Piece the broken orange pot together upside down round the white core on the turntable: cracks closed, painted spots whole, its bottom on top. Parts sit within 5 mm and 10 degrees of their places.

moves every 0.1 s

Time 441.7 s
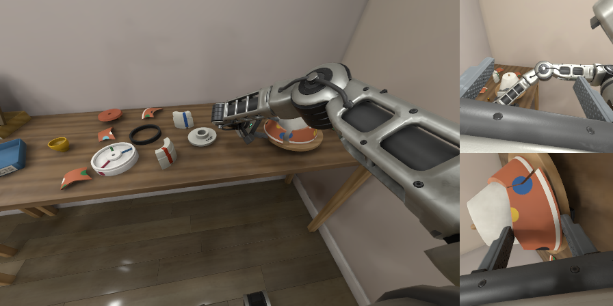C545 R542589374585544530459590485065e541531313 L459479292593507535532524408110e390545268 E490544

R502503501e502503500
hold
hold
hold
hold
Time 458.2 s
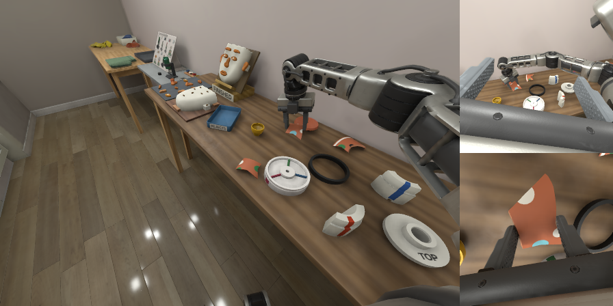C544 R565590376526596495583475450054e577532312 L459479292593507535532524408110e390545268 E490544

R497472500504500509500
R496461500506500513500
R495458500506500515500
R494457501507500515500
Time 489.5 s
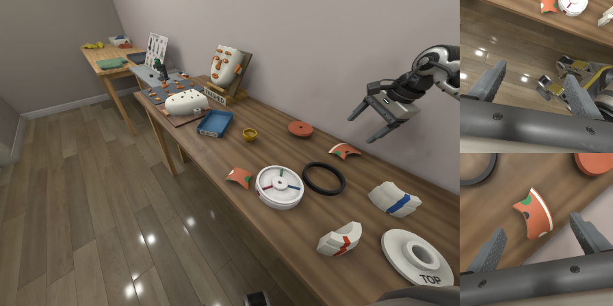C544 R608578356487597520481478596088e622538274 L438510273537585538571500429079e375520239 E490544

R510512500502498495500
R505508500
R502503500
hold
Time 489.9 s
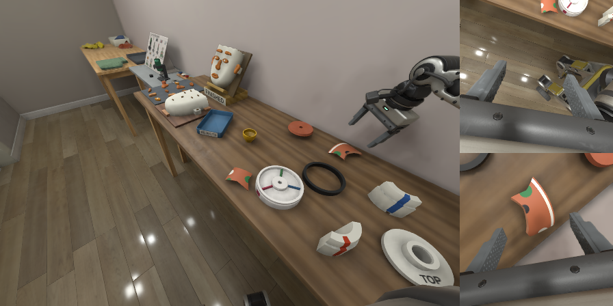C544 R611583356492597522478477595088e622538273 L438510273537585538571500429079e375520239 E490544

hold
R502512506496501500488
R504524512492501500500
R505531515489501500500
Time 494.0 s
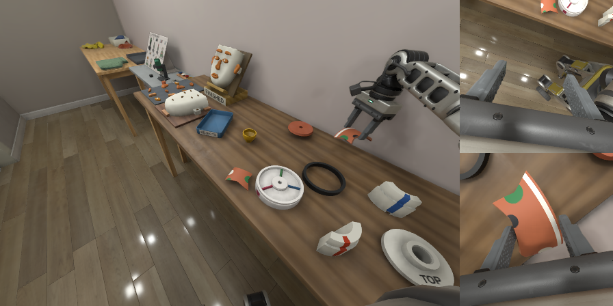C545 R611585362492600498486501599061e608539292 L438510273537585538571500429079e375520239 E490544

R457474496496511509500
R458482496495510509500
R465490497495511507500
R480496499494525503500
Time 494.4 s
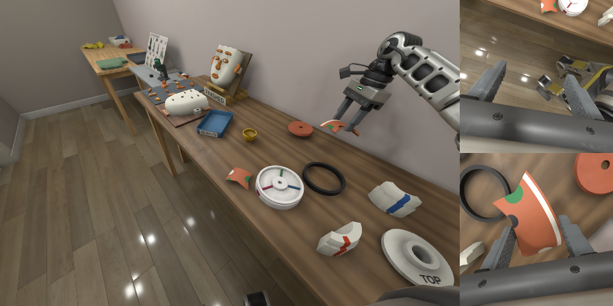C544 R592575360479598494503507600061e607539294 L438510273537585538571500429079e375520239 E490544

R493499500491540500500
R500500500489547498500
R501500500488548497500
R500500500489548497500
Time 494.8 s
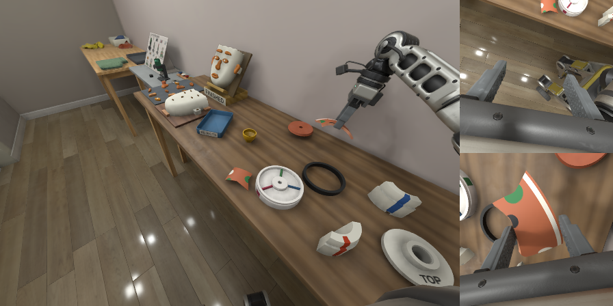C544 R591575361477597493563520575061e606539294 L438510273537585538571500429079e375520239 E490544

R500500500490545497500
R500500500493528498500
R500499500497510499500
hold
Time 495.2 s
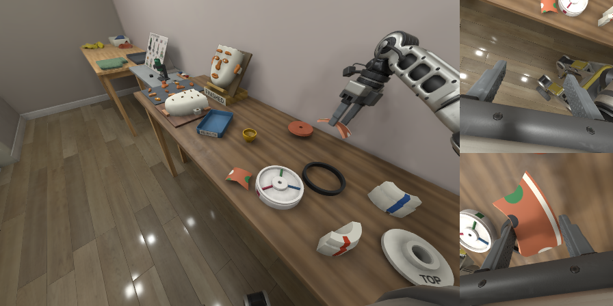C544 R591575361477597493589524540061e606539294 L438510273537585538571500429079e375520239 E490544

R500500500500500500500
hold
B494500507
B484500520
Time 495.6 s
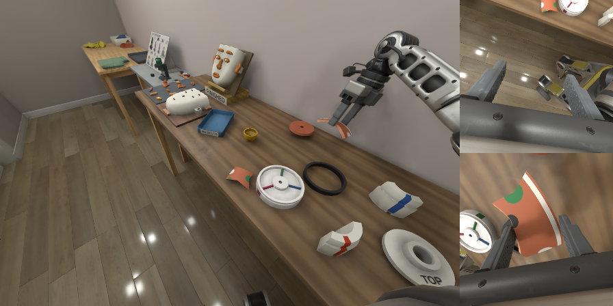C545 R591576360477597493589524540061e607539294 L438510273537585537571500429079e375519240 E490544

B473499535
R499497498 B463498548
B455498558
R499499500 L500500498 B449497566
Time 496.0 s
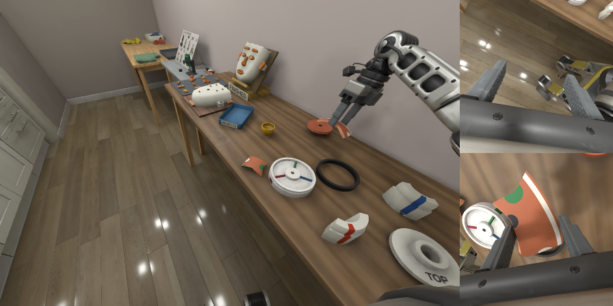C545 R590575361477597493589524540061e608539294 L438510273537585538571500429079e375520245 E490544

B446496571
B444496573
B444497572
R500500500 L500500500 B447497569
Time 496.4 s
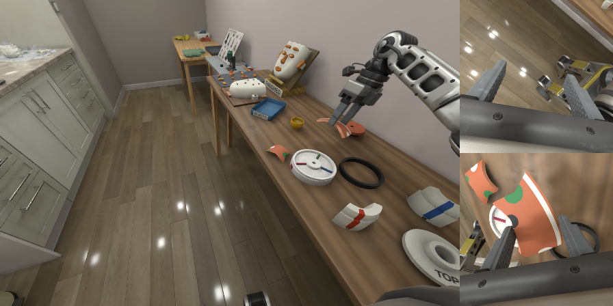C544 R590575361477597493589524540061e608539295 L438510272537585538571500429079e375520245 E490544

B453497563
B460497553
L501500502 B469498541
R501501500 B479499527
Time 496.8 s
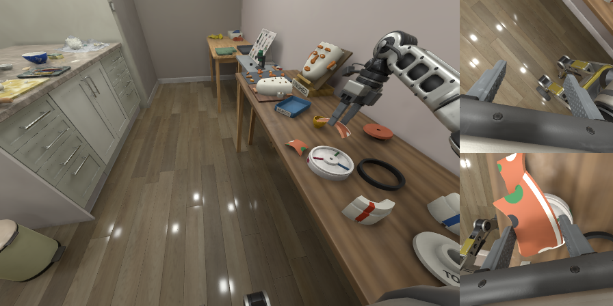C544 R590575361477597493589523540061e606539295 L438510272537585538571500429079e375520239 E490544

R501501500 B490500513
R502501500 L501500503 B498500501
B501500493
B501500487
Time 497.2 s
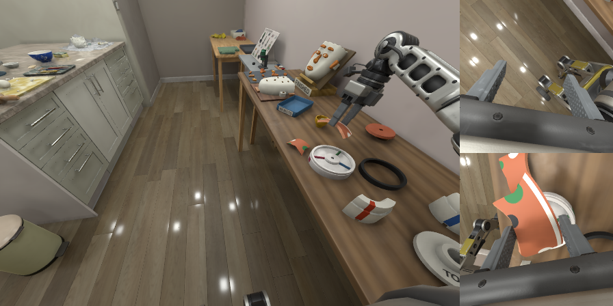C545 R591575360477597493589524540061e606539294 L439510273537585538571500429079e375519238 E490544

B500500481
R500499500 B500500475
R501500500 B499500469
B499500464
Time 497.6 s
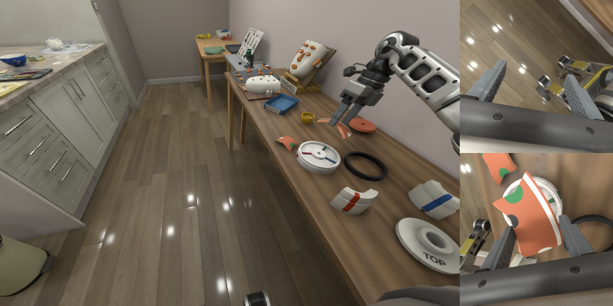C545 R591575360477597493589524540061e605539296 L439510273537585538571500429079e375519238 E490544

B500500458
B500500453
R501500500 B500500448
B500500443
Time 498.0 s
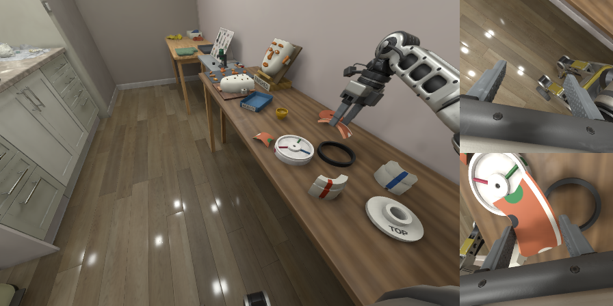C544 R591575360477597493589524540061e605539296 L438510273537585538571500429079e374520237 E490544

R501499499500501500500 B500500438
B500500434
L501500500 B500500431
B500500427
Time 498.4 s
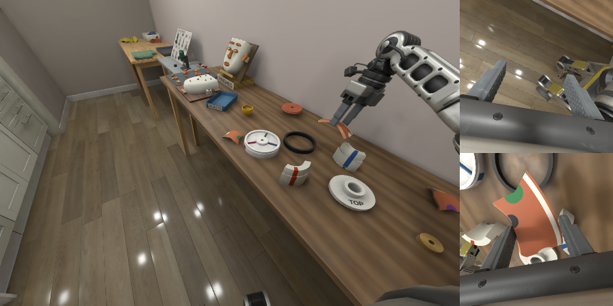C544 R591575360477597494589524539061e605539297 L439510273537585538571500429079e374519236 E490544

B500500424
L500500500 B500500421
B500500419
B500500418
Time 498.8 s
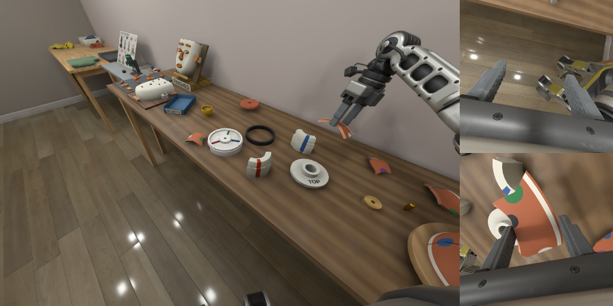C544 R591575360477597494589524539061e605539297 L439510273537585538571500429079e374519235 E490544

L500500500 B500500416
B500500415
B500500415
B500500415
